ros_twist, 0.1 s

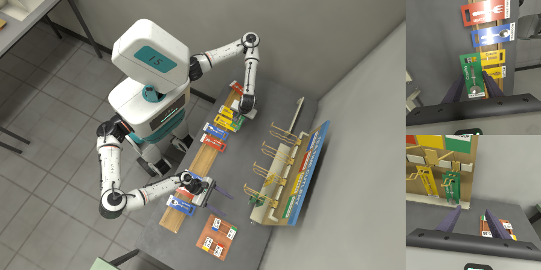R 611 -80 178, 83 27 -48, 31 -95 0, 73. L 343 336 107, -4 13 -99, -96 -27 1, 54. Base. Camera 543 -257 1311, -21 29 -93, 71 70 5

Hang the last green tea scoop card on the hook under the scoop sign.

right_twist: {linear: {x: 0.000, y: -0.202, z: 0.060}, angular: {x: -0.15, y: 0.42, z: 0.00}}
right_gripper: {position: 0.073}
left_twist: {linear: {x: 0.135, y: -0.186, z: 0.044}, angular: {x: -0.40, y: -0.28, z: 1.78}}
left_gripper: {position: 0.052}
cmd_vel: {linear: {x: 0.000, y: 0.000}, angular: {z: 0.00}}
